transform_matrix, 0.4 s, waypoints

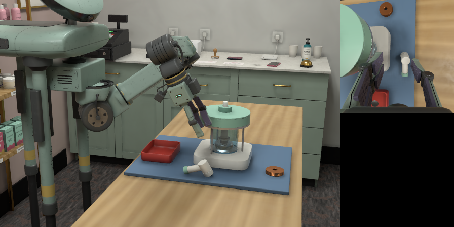R 634 -180 164, 42 16 -89, 2 -98 -17, 54. Base. Camera 879 -1408 564, -25 93 -28, 96 26 0
matrix: 0.907 0.015 0.420 0.634 -0.059 -0.985 0.163 -0.180 0.416 -0.173 -0.893 0.164; gripper: 0.054
base: 0.000 0.000 0.000

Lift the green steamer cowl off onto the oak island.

matrix: 0.966 -0.006 0.258 0.654 -0.035 -0.993 0.109 -0.126 0.256 -0.115 -0.960 0.239
